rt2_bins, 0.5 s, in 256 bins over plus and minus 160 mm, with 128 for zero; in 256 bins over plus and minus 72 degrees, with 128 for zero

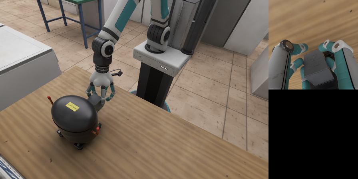R 569 -7 98, 22 7 -97, 93 28 23, 56, tips 0 -32 147, 31 -10 146, 23 27 147, -38 13 143, -31 -10 146. Base. Camera 880 355 635, -61 -35 -71, -58 81 9

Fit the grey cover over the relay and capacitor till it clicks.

0 131 128 128 128 128 128 201 128 134 126 120 131 125 143 129 136 117 122 130 137 131 125 128 128 128
